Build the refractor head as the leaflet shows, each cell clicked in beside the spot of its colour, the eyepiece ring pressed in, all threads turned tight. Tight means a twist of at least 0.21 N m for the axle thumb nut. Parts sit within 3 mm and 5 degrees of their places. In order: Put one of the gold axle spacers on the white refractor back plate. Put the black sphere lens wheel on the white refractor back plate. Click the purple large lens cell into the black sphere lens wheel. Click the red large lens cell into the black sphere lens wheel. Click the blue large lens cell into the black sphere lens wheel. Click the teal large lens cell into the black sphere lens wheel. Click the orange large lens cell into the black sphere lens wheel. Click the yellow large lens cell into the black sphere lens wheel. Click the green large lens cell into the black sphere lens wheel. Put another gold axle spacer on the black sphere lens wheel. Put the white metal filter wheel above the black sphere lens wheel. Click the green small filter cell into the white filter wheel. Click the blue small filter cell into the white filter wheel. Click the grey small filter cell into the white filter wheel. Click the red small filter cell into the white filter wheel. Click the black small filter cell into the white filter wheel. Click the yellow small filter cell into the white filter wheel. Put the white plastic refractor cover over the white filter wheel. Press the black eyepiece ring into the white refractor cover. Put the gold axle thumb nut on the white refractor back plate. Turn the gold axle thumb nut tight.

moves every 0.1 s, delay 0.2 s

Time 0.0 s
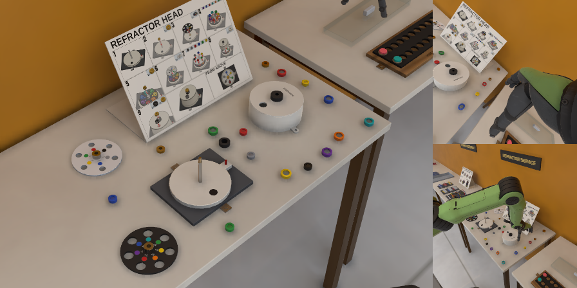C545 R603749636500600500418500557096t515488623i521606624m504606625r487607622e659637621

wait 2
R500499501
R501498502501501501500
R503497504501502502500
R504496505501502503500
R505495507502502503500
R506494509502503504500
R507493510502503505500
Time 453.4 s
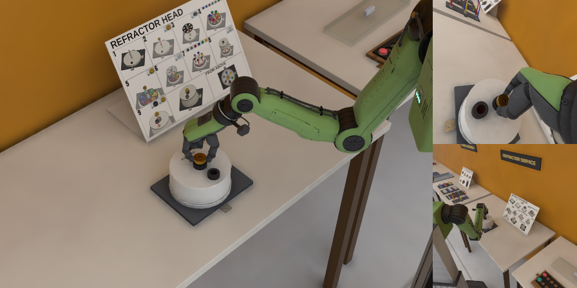C545 R491794534500600500400500501015t516525624i516565625m507544565r490542557e583773538

Rm500501499r500501499
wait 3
Rt501516496m500500501r500500501
Rt500502499i500499499m500500502
Rt499495500i500505500m500500503r500499502
Rt495496500i504504500r500499502
Rt489500500i511500500m500500502r500499502
Rt484505500i515495500m500500502r500500502
Rt485508500i513493500r500500502
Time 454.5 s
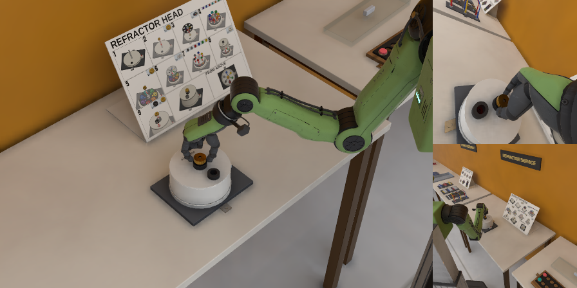C545 R491794534500600500400500501020t514521624i517569625m507545566r490542558e583773538

Rt494509500i506491500
Rt505513500i497487498m500500501
Rt513517498i491483495r500500501
Rt516512499i491486495
Rm500500501
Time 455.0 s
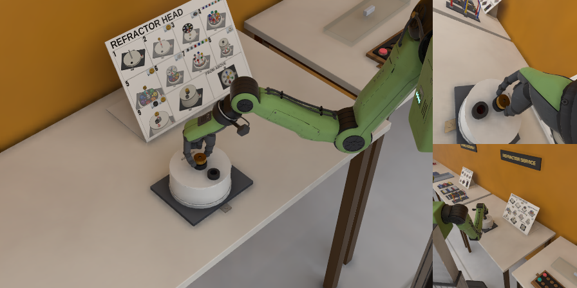C545 R491794534500600500400500501006t499531625i532559625m507545568r490542560e583773538

Rt516511498i492487494
Ri491487494
Rt517512497
Rt519513496i492487493r500500501
Rt520514496i493486494
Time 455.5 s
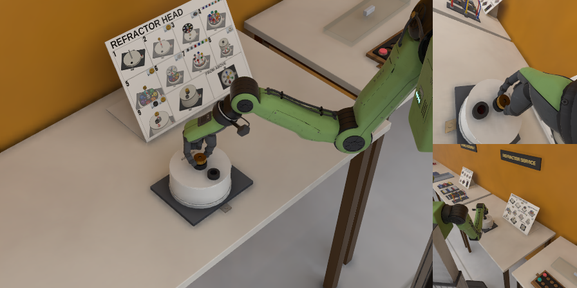C545 R491794533499600500400499500007t499531624i527560625m507545569r490542561e583773537

Rt521515496
Rt520516496i496484494
Rt515515497i498484495m500500501
Rt515509499i498490497
Rt515497501i499501499
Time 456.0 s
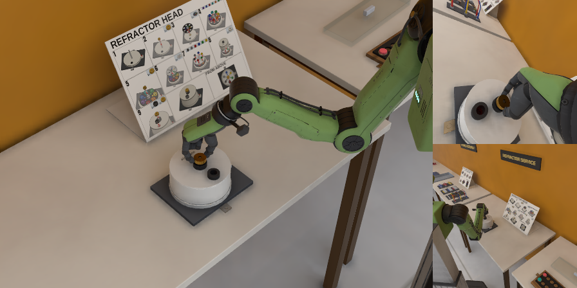C545 R490795534499600500400499500011t502528623i518563625m507545569r490542562e583773537

Rt514492502i499507500
hold
Rt504497500
hold
hold
